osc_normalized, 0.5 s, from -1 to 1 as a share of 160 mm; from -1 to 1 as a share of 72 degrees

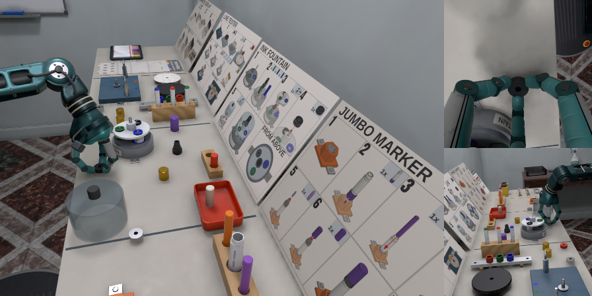R 392 12 858, 0 0 -100, -67 74 0, 23, tips 0 -20 151, 17 10 151, -17 10 151. Camera 447 -706 1361, 31 78 -55, 94 -34 4

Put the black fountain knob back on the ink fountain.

[0.006, 0.001, 0.112, 0.000, 0.000, 0.000, 0.89, 0.000, 0.000, 0.000, 0.000, 0.000, 0.000, 0.000, 0.000, 0.000]
